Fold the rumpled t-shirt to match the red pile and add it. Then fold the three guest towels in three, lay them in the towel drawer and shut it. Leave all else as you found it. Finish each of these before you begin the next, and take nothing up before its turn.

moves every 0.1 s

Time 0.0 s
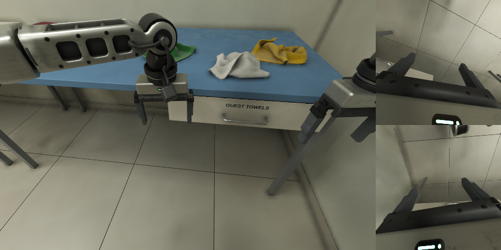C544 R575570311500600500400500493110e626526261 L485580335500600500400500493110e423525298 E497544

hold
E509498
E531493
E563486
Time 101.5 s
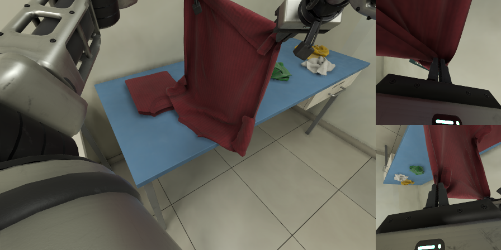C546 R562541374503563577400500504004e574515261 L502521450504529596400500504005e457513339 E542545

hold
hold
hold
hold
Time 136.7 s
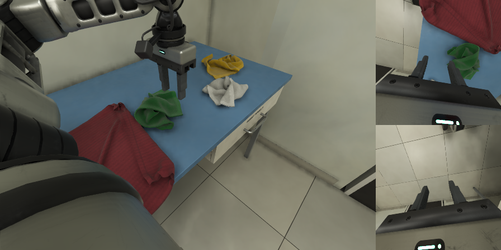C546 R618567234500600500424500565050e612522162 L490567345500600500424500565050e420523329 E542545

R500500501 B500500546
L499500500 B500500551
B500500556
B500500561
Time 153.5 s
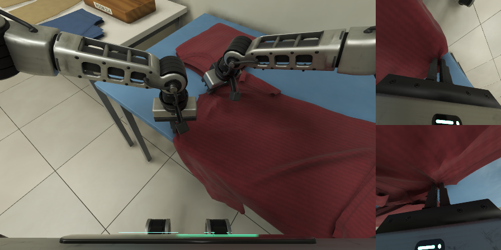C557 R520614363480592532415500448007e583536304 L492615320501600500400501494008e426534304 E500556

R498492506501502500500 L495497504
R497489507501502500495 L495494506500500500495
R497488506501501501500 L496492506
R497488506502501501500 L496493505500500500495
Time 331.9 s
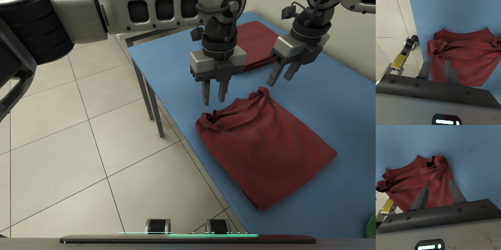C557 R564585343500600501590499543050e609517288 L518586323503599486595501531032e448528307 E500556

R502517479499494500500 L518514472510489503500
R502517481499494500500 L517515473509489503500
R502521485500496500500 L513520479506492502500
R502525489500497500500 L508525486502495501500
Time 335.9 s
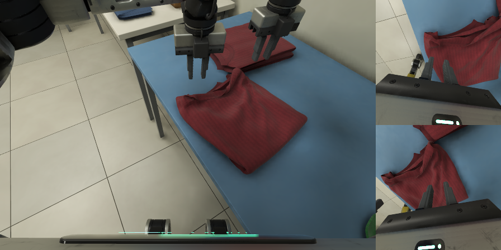C557 R553578361500600500596500529026e590515300 L506581344500600500599500511024e444523307 E500556

hold
R501501499500502500503 L501500498500501500503
R506502495500508500500 L506501491500506500500
R512503491500514500505 L511502483500512500503
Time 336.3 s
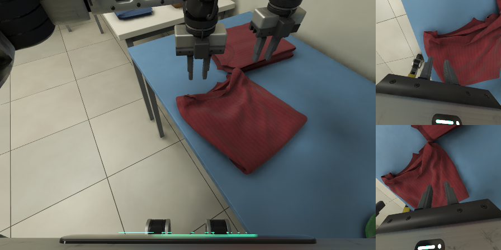C557 R554579360500600500597500524029e592515300 L507581342500600500600500508027e444523307 E500556

R514503490500516500500 L514503479500514500500
R514503490500516500503 L514503478500514500503
R513504490500517500500 L513503479500514500500
R514504489500517500503 L513502479500514500503
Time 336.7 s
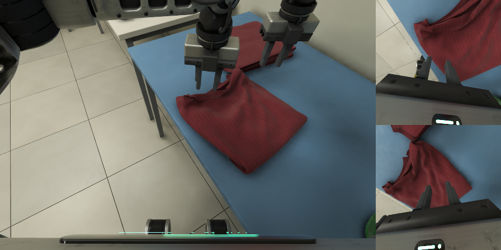C557 R560580356500600500600500498034e598515296 L513582333500600500599500486033e446523307 E500556

R514504489500517500500 L514502479500514500500
R514503490500517500503 L514502479500515500503
R513503490500516500500 L513503479499515500500
R513504490500516500503 L513503479499514500503
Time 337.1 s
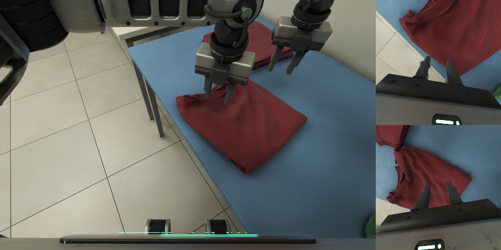C557 R566582351500600500596500473040e604515291 L519583324500600500593500464039e449523307 E500556

R514504490500517500500 L514502479500514500500
R514504489500517500503 L514502479500514500503
R514504489499516500500 L513502479500514500500
R514503490499516500503 L513502478500514500503
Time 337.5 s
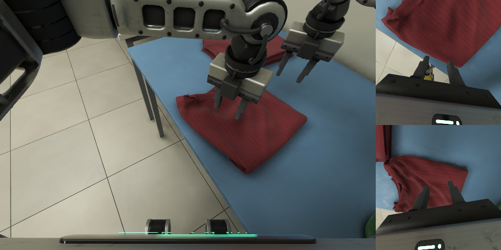C557 R573583347500600500586500449046e610516286 L525584314499600500583501444045e454524307 E500556

R514503490500517500500e509498490 L513502479500514500500
R514504489500517500503 L514503479500514499504
R513504489500516500500 L514503479500514499500
R513506489500515500500 L513505480500513500500
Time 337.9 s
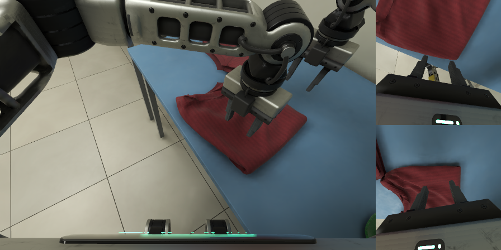C557 R579585342500600500570500428052e615516281 L532586305500600500569500427052e460525306 E500556

R512515487500509500500 L512515480499508500500
R511526484 L511525481
R511531482 L510530482500500500500
R511528482 L510528483
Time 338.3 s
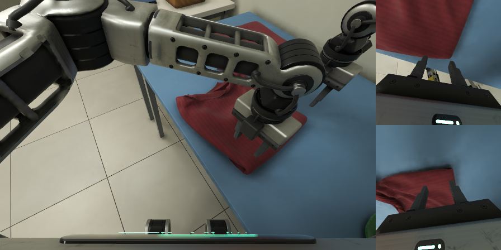C557 R584595335500600500564500423052e619520275 L537595297500600500563500423052e466530305 E500556

R506517489 L506517489
hold
L500500500
R500500500
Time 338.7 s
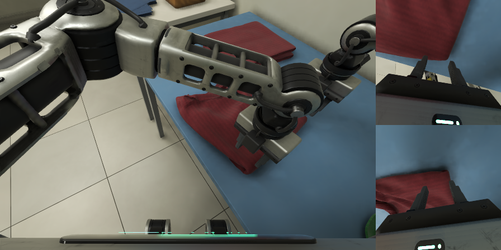C557 R586600333500600500564500423052e621522274 L539600294500600500563500423052e468532304 E500556

R501500500500501500500
hold
R500505500500500500497 L500506501500500500497
R500515500 L501516502500501500500
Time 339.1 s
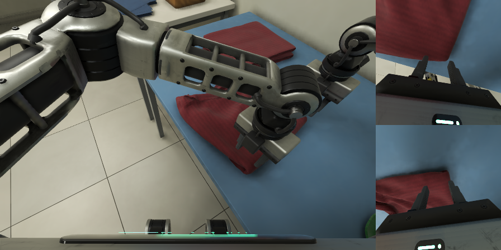C557 R586601333500600500564500423049e621522274 L539602294500600500563500423049e468533304 E500556

R501523499500501500497 L502523502500501500497
R501525499 L502524502500501500500
R500521499e497504505 L501521502
R500515500e497502505 L500516501
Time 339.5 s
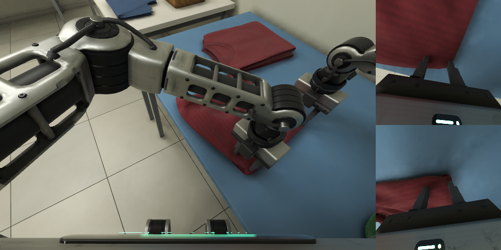C557 R586611332500600500563500422046e619525276 L539611295500600500562500422046e470538303 E500556

R500512500 L500512500
R500512500 L500511500
R500510500 L500510500
L500506500
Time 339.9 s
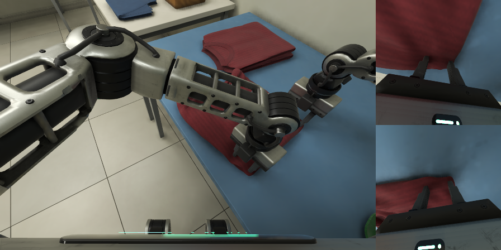C557 R586614333500600501563501422046e619526278 L540614295500600501562500422046e471540303 E500556

R501506499499500499491 L500506500499500500490
L500505500499500500490
hold
R501506498499500500500
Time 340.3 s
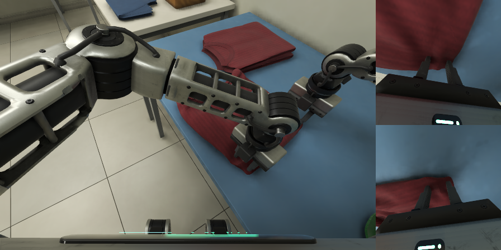C557 R586614333500600501563501422038e619526278 L540614295500600501562500422038e471540303 E500556

R501506499499500500492 L499505500499500501492
hold
R502506498
hold
R502506498499500499490 L500506500499500500490
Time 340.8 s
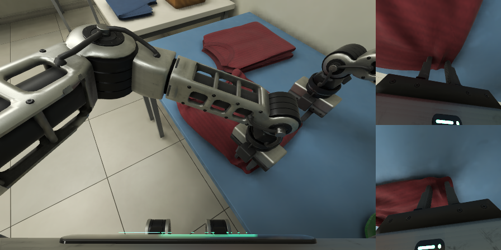C557 R586614333500600501563501422032e619526277 L540614295500600501562501422031e471540302 E500556

R502506498499500499490 L500506500499500500490
hold
L500505500499499500490
R501506498498500500491 L500505500499499500490
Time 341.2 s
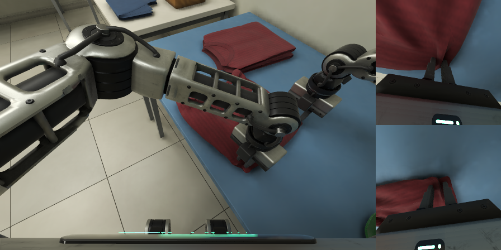C557 R586614333500600501563501422023e619526277 L540614295500600500562500422015e471540303 E500556

hold
hold
hold
R502506498499500500492 L499506500500500501494
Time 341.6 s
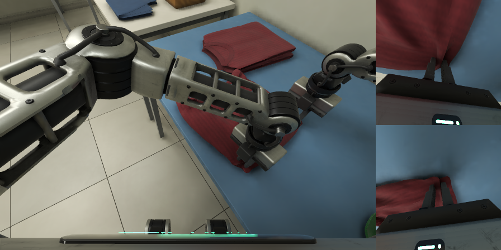C557 R586614333500600501563501422009e619526278 L540614295500600500562500422015e471540303 E500556

hold
L500506500499500500500
hold
R501506499499500499497 L499505500499500500496
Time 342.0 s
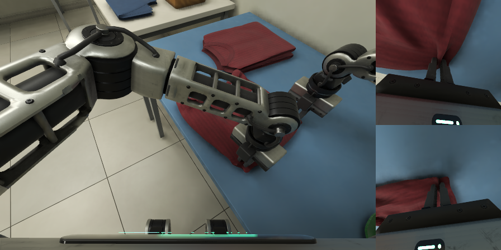C557 R586614333500600501563501422006e619526277 L540614295501600500562500422006e471540303 E500556

R501505499
L500505500
L500504500
R501504499
L499504500500500501490
hold
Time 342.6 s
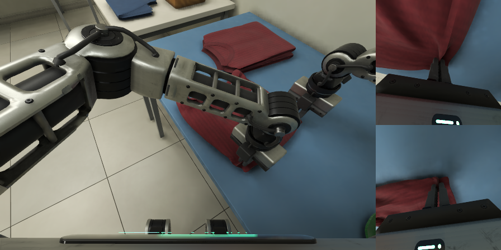C557 R586614333500600501563500422006e619526278 L540614295500600500562500422003e470540303 E500556

hold
R500496500500500501500 L498495501500500501500
R499487502501500501500 L497487503501500502500
R498481504502501501490 L497482503
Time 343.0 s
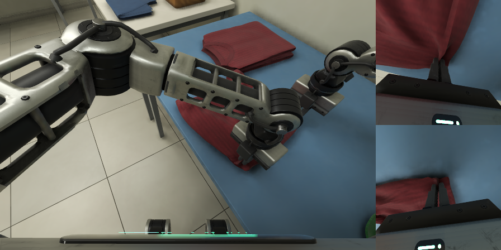C557 R586611333499600501563501422006e619525276 L539611295499600501562502422003e470538303 E500556

R497479504502500501500 L496479503502500501500
R498480503502500502500 L496479503502500502500
R498480504 L497480503502500502500
R498480504501500501500 L497480504
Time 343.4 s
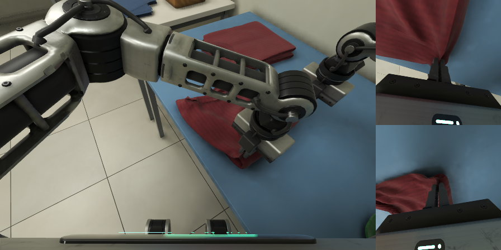C557 R585602335497600504562505422005e620523274 L537602297497600504562505422003e469532304 E500556

R497481504502500501500 L497482504501500501500
R498489502 L498489502501500501500
R500497501
hold
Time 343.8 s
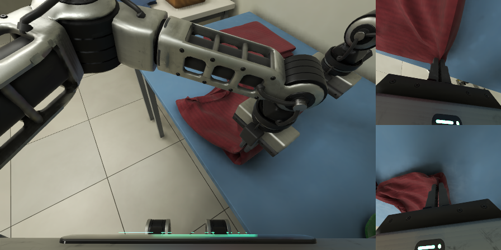C557 R584597336496600506562507422005e621522273 L536597298496600505562507422003e468529304 E500556

hold
hold
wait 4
R497490503501500501500 L497491503501500501500
R495481506502500502500e499491500 L495481506502500502500
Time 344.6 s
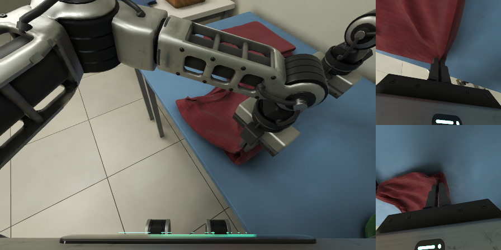C557 R583595336495600506562508422005e621521273 L536596298495600506562508422003e468528304 E500556

R494477507502500502500 L493477507502500502500
R494477507502501502500 L493478507502501502500
R495478507502501501500 L494478508502501502500
R495478507502500501500 L494478508502500502500
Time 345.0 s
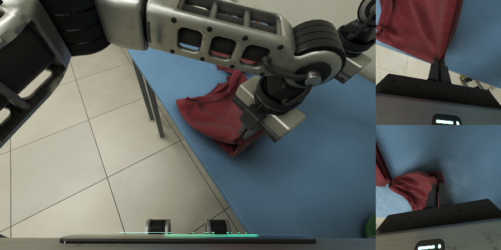C557 R581585339493599509561512422005e620518273 L533586301493599509561512422003e466522304 E500556

R494478507502500502500 L493478508502500502500
R494477507503501502500 L493478508502501502500
R494478507503501502500 L494478508503501502500
R494478507 L494478508
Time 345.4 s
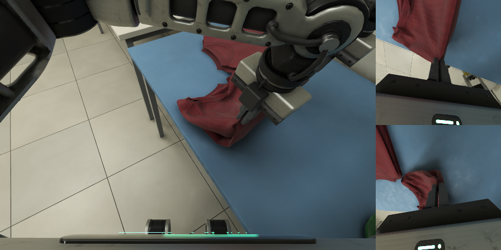C557 R578575342490599513560516422005e620515273 L530576305490599513560516422003e464516304 E500556

R494477507501500501500 L492477508502500501500
R492477508502501501500 L491477509502501501500
R493477507502501501500 L491477509502501502500
R493477507502501502500 L492477509501501502500
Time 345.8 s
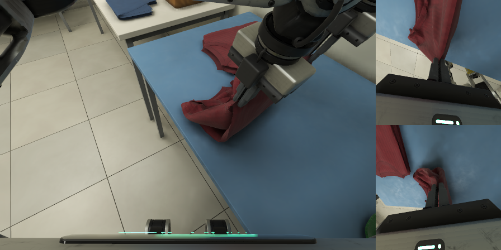C557 R575565346489598515559519422005e618512275 L526565309488598516559519421003e461510304 E500556

R493477507 L491477509501501501500
R492476508502501501500 L491477509502501501500
R492477507502502501500e493488505 L491477509502501501500
R493477507502502501500 L492477509502501502500e493482495
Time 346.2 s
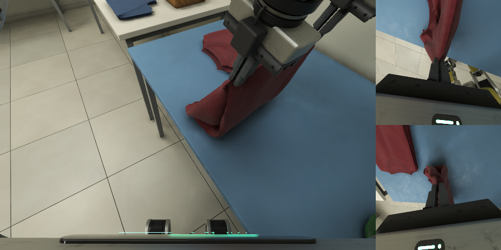C557 R572555349487598518557522421005e615508277 L522555313487598518557522421003e457505303 E500556

R493477508502501501500 L491476509502501502500e493477492
R492477507501501501500 L491477509502501501500e493481493
R493477507501501501500 L491477509501501501500e493486495
R493476507502501501500 L491477510501502501500e494483493
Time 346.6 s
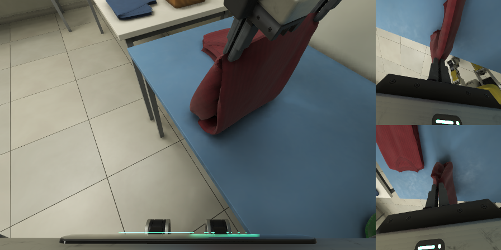C557 R568544352486597520556525421005e612503279 L518544317486597520556525421003e454496300 E500556

R492477505502502501500 L491477510502503501500e493481491
R492478503502504501500 L489477509503503501500e491484492
R492477502502504501500 L488478509502504501500e491488494
R492477502502504502500 L488478510502504502500e491486492
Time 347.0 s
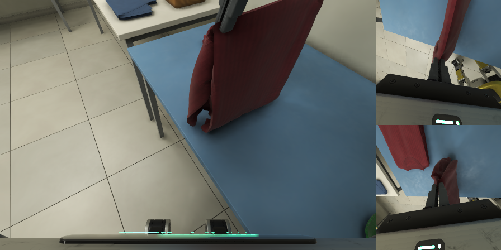C557 R565534353486596524551528419005e609499281 L514534321485596524551528419003e451489297 E500556

R492477502503504502500 L488478510502504502500e492483490
R493478502502504501500 L488477509502504501500e491486492
R492478502502504501500 L488477510502504501500e491490493
R492478503502504501500 L488478510502504501500e492489491
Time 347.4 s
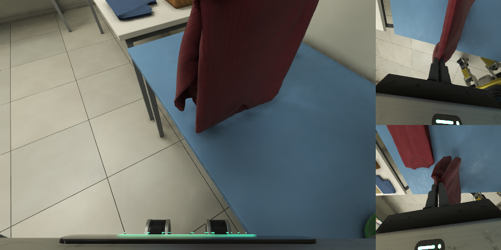C557 R561524354485595528546531417005e606495281 L508524325485595527545531416003e447483293 E500556

R492478502502504501500 L488478509502504501500e493486489
R493479501502504501500 L489479509502504501500e494488491
R495487501 L493487505502502501500
R499496501501501500500
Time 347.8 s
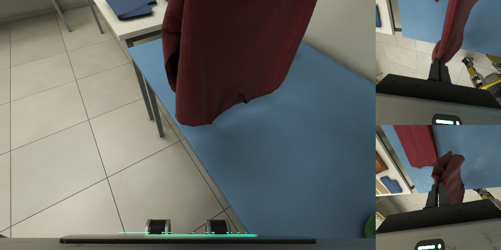C557 R558516355485594531541534415005e602491282 L504516329485594531541534415003e445479289 E500556

hold
hold
L500500500
hold
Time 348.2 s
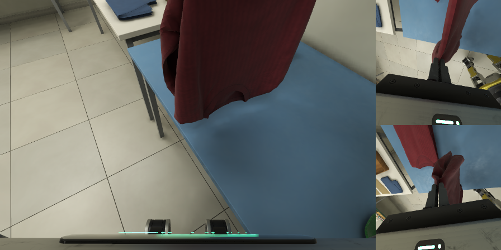C557 R558516355485594531541534415005e602491282 L503516329485594531541535415003e445479289 E500556

R500500500
hold
hold
hold
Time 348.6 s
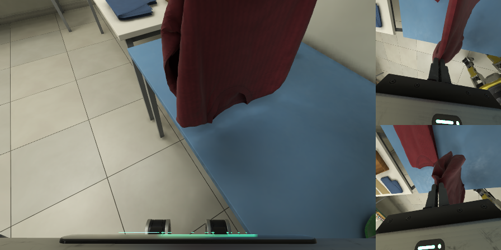C557 R558516355485594531541534415005e602491282 L503516329485594531541534415003e445479289 E500556

hold
hold
hold
hold
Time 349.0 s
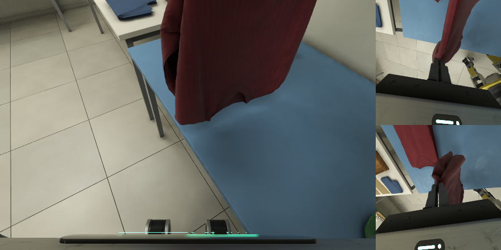C557 R558516355485594531541534415005e602491282 L504516329485594531541534415003e445479289 E500556

hold
hold
hold
hold
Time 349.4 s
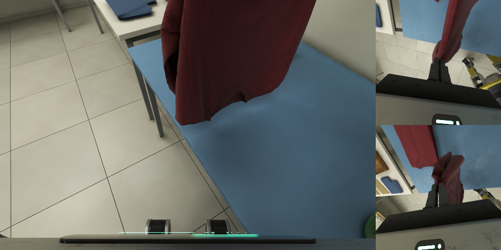C557 R558516355485594531541534415005e602491282 L504516329485594531541534415003e445479289 E500556

hold
hold
hold
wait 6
B500500504
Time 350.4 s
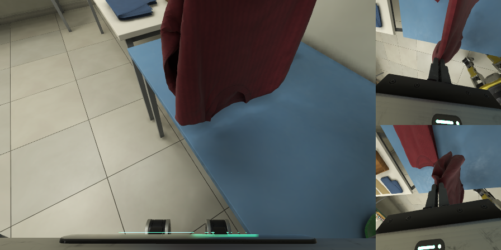C557 R558516355485594531541534415005e602491282 L504516329485594531541534415003e445479289 E500556

B500500513
B500500526
R498500500 B500500540
L498500500 B500500551
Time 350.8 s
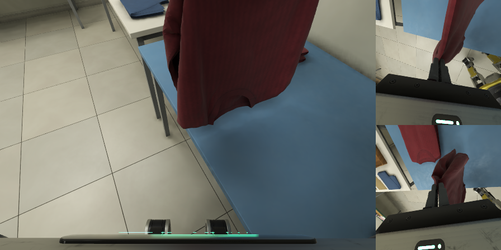C557 R558516355485594531541534415005e602491282 L503516329485594531541535415003e444479289 E500556

B500500559
R499499501 B500500566
B500500571
R499500500 L499499500 B500500573
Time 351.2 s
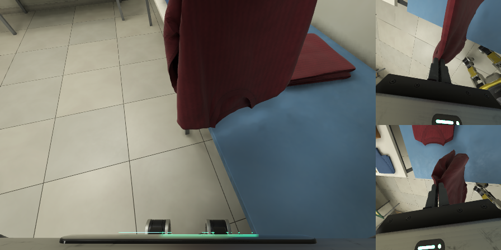C557 R558516355485594531541534415005e602491282 L503516329485594531541534415003e444479289 E500556

B500500573
B500500570
B500500565
B500500557
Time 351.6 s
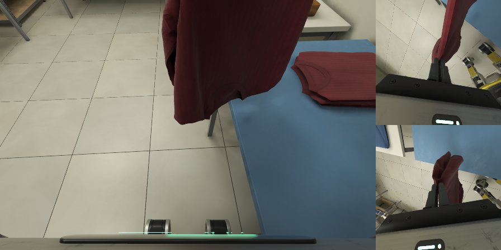C557 R558516355486594531541534415005e602491282 L503516329485594531540534415003e444479289 E500556

L501500500 B500500547
B500500536
R502500499 B500500524
B500500511
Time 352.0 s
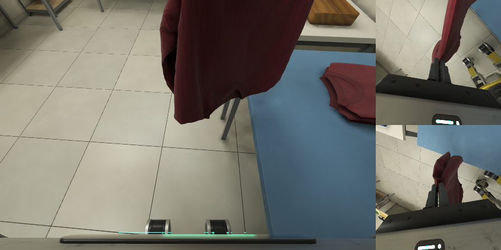C557 R558516355486594531541534415005e602491282 L503516329485594531540534415003e444479289 E500556

R502499499 L502500499 B505500502
B515500499
B528500499
L499501503 B540500500
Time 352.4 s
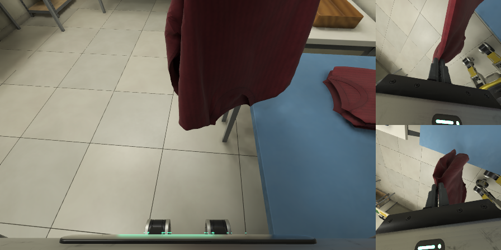C557 R558515355485594532541535416005e602491282 L504516329485594531540535415003e445479290 E500556

L499501503499500500500 B550500501
B557500501
L500500501 B560500500
B561500500
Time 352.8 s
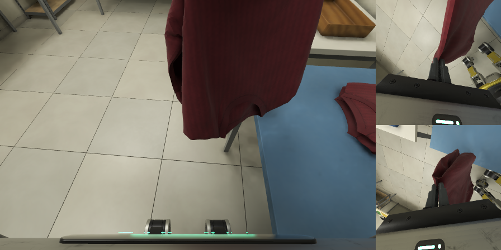C557 R558516355485594531541534415005e602491281 L503516329485594531540534415003e445479289 E500556

R500500500 B560500500
B556500500
B550500500
B541500501
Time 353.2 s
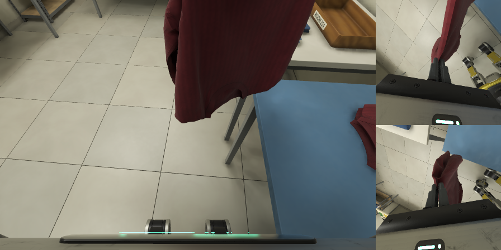C557 R558516355485594531541534415005e602491281 L503516329485594530540534415003e445479289 E500556

B529500501
B517500500
B506500498
B500500493
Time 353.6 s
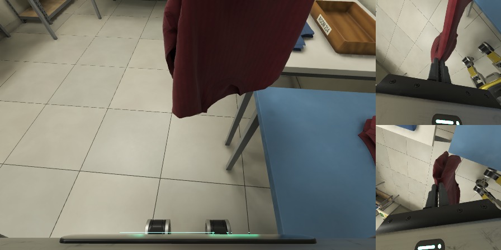C557 R558516355485594531541534415005e602491281 L503516329485594530540534415003e445479289 E500556

B498500483
B499500472
R502500500 L501500500 B501500462
B501500452
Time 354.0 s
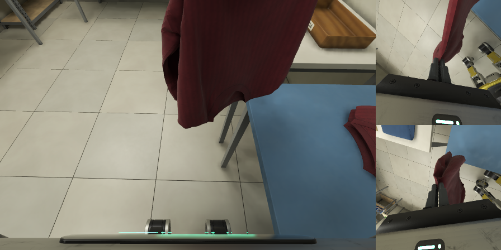C557 R559516355486594531541534415005e603491281 L504516329485594531540534415003e445479289 E500556

L501500500 B501500444
B500500438
B500500432
R501500499 B500500427
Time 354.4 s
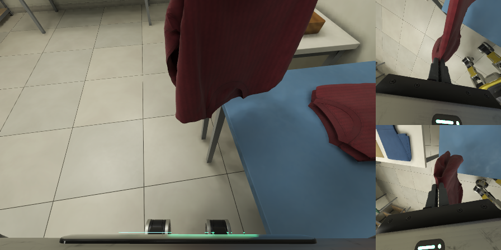C557 R559516355485594531541534415005e603491281 L504516329485594531540534415003e445479289 E500556

B500500424
L501500500 B500500423
B500500423
B500500425
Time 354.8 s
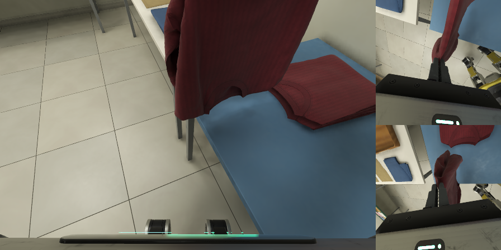C557 R559516355485594531541535416005e603491281 L504516329485594531541534415003e445479289 E500556

L500499499 B500500428
B500500433
B500500439
L499500500 B500500446
